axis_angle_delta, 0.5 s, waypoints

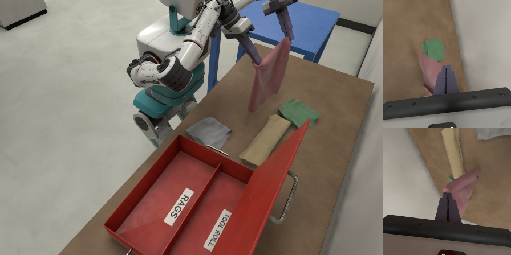R 422 3 331, 62 21 -76, -75 44 -49, 2. L 460 221 331, 62 -18 -76, 76 -10 64, 2. Base. Camera 704 -803 904, -38 53 -76, 81 59 1

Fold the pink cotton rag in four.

right position: 0.0 0.0 0.0; rotation: -0.76 -0.65 -0.02 0.1; gripper: 0.0
left position: 0.0 0.0 0.0; rotation: -0.08 -0.84 0.53 0.2; gripper: 0.0
base: 0.0 0.0 0.0
